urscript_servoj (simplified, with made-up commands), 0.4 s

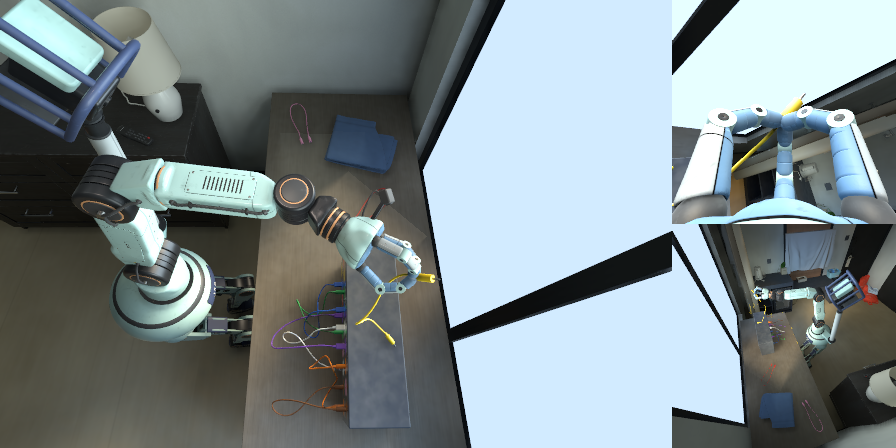R joints 17 -2 83 99 -27 -31, 561 -283 685, 71 -70 -6, -61 -66 45, 1, tips 0 -10 133, 5 2 130, -7 6 134. Torso joints 217. Base. Camera 369 -411 1208, 13 43 -89, 98 -20 5
servoj([0.3045, -0.0386, 1.4568, 1.7203, -0.4766, -0.5458])
rq_move(254)
set_thumb([0.000, -0.010, 0.133])
set_index([0.005, 0.002, 0.130])
set_middle([-0.007, 0.006, 0.134])
set_torso([0.217])
set_base([0.000, 0.000, 0.0000])

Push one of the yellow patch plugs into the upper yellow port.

servoj([0.1739, -0.1893, 1.8330, 1.3414, -0.5782, -0.1221])
rq_move(255)
set_thumb([0.000, 0.000, 0.126])
set_index([-0.005, -0.003, 0.123])
set_middle([0.007, -0.003, 0.122])
set_base([0.000, 0.000, -0.0001])
